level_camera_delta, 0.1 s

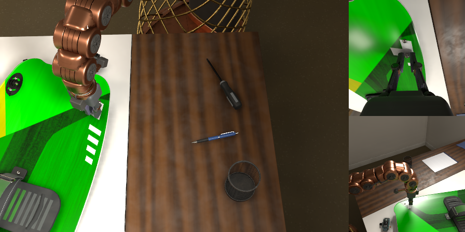R -240 1012 539, 0 100 1, 92 1 -39, 15. Camera 1082, -1 89 46, 100 1 0

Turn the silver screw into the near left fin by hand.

R501500500500441499500
